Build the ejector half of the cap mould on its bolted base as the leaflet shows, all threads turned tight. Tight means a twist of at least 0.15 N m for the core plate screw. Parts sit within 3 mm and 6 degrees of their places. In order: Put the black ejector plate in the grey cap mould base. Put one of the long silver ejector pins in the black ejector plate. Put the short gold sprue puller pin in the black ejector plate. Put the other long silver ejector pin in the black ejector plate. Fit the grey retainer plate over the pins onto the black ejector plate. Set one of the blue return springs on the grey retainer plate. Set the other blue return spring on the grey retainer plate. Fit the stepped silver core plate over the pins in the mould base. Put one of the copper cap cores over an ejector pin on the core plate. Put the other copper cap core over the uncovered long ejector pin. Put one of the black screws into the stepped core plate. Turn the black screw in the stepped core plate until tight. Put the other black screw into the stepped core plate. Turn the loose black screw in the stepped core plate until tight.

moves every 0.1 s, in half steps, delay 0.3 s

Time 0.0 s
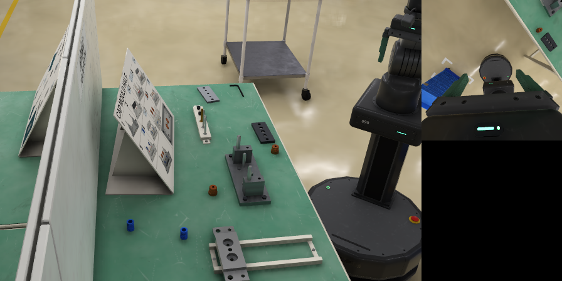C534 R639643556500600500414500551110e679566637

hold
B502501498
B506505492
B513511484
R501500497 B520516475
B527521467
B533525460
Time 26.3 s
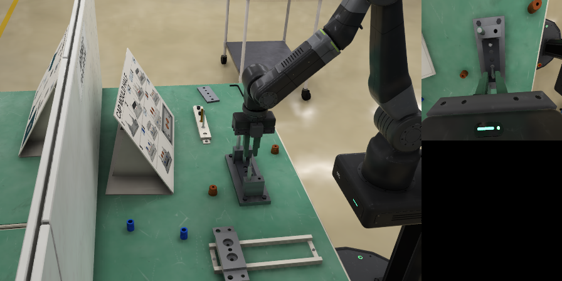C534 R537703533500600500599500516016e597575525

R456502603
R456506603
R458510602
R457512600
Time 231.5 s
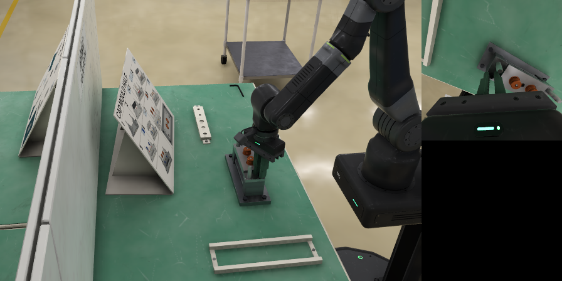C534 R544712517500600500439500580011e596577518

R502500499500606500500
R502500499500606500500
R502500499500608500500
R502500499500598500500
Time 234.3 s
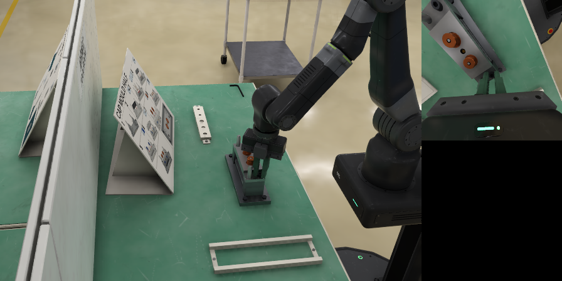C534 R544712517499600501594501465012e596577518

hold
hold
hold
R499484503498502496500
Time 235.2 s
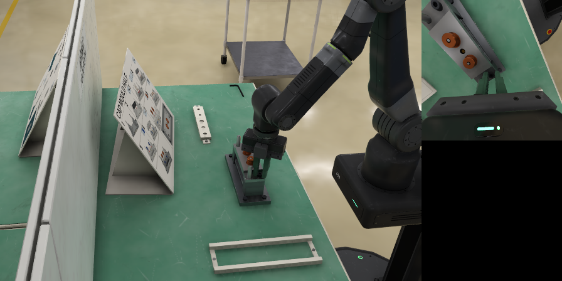C534 R544711517500600501594500465014e597576518

R533422505501500497540
R536434506501500497535
R528456505
R521476504
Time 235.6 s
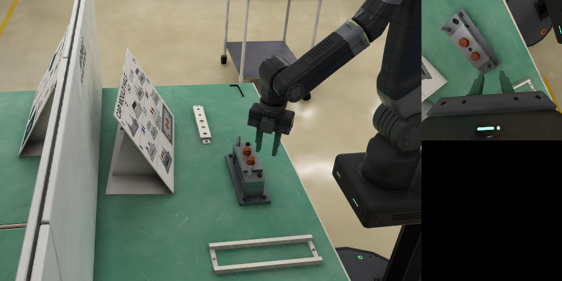C534 R547690518499600500594501465045e616569525

R512490501
hold
hold
hold
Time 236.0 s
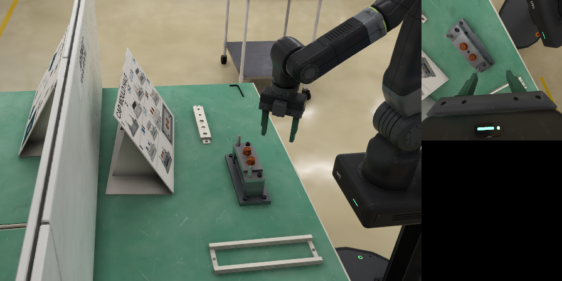C534 R553680518500600500594500465076e628567528

hold
hold
hold
hold
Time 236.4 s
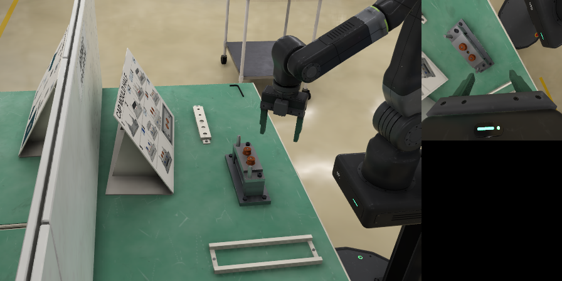C534 R554679518500600500594500465080e628567529

hold
hold
hold
hold
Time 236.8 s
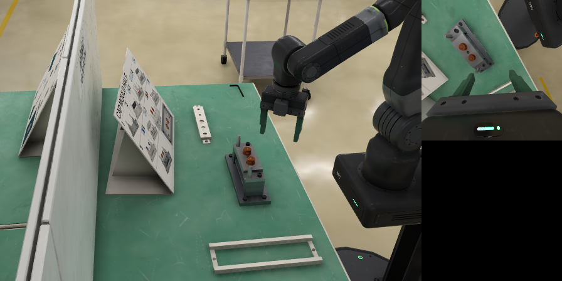C534 R553679518500600500594500465080e628567529

done
